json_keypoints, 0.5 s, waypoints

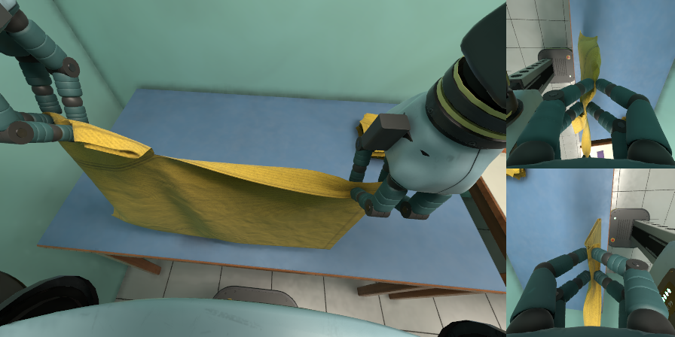R 268 -129 401, 14 0 -99, -99 -1 -14, 0, tips 19 -9 128, 19 8 128, -19 11 129, -19 -6 129. L 266 220 485, 13 0 -99, 99 0 13, 0, tips 19 13 130, 19 -3 131, -19 -16 129, -19 0 130. Base. Head 6 56. Camera 123 7 634, 55 5 -83, 10 -100 0
{"right": {"points": [250.8, -128.6, 519.8, 277.8, -128.6, 402.4, 257.6, -128.7, 399.5], "thumb": [18.5, -8.7, 128.3], "index": [18.6, 7.9, 128.2], "middle": [-18.6, 10.9, 129.4], "ring": [-18.6, -6.0, 129.1]}, "left": {"points": [249.7, 219.1, 603.8, 275.7, 219.5, 486.2, 255.8, 219.5, 483.5], "thumb": [18.8, 13.4, 130.2], "index": [18.6, -2.9, 131.5], "middle": [-18.6, -16.0, 129.3], "ring": [-18.6, 0.0, 129.5]}, "base": [0.0, 0.0, 0.000], "head": [0.097, 0.978]}

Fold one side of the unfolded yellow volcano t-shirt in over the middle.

{"right": {"points": [251.1, -129.1, 564.8, 277.3, -129.1, 447.2, 257.5, -129.3, 444.5], "thumb": [18.6, 16.1, 111.9], "index": [18.6, -28.1, 98.8], "middle": [-18.6, -28.3, 98.1], "ring": [-18.6, 31.6, 96.9]}, "left": {"points": [249.6, 219.9, 648.1, 275.7, 220.3, 530.6, 255.9, 220.3, 527.9], "thumb": [18.6, -17.0, 110.7], "index": [18.6, 39.7, 90.7], "middle": [-18.6, 23.9, 101.5], "ring": [-18.6, -36.8, 93.6]}, "base": [-0.1, 0.1, 0.000]}
